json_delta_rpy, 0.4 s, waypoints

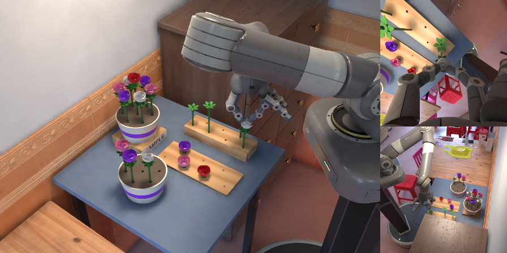R 233 -310 963, -5 1 -100, -99 12 5, 11, tips 0 -19 176, 30 125 157, 0 15 176, -30 124 157. Base. Camera 574 713 1827, -11 -75 -65, -99 15 0

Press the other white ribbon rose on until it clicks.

{"arm": {"position": {"x": 2.2, "y": 0.5, "z": -13.0}, "rotation": {"roll": 0.2, "pitch": -0.3, "yaw": 0.0}, "grip": 0.15, "thumb": {"thumb_x": 0.0, "thumb_y": -0.7, "thumb_z": 0.6}, "index": {"index_x": 0.0, "index_y": 0.1, "index_z": -0.1}, "middle": {"middle_x": 0.0, "middle_y": 9.0, "middle_z": 6.3}, "ring": {"ring_x": 0.0, "ring_y": 0.1, "ring_z": 0.0}}}
